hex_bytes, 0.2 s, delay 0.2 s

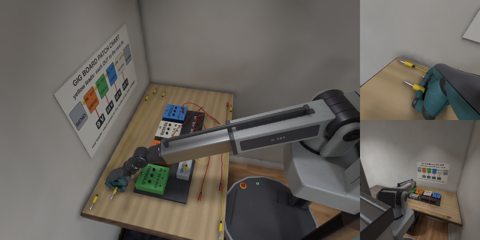R -302 897 416, -10 92 -38, -97 0 26, 0, tips 18 36 103, 19 59 103, 7 32 76, -8 29 69, -17 30 59. Base. Camera 902, -1 72 69, 100 1 0

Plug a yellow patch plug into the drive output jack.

8128E47047AF7F37FCFF17F97BF8267F38368228018067EE8018057E87FE8037F0800800800
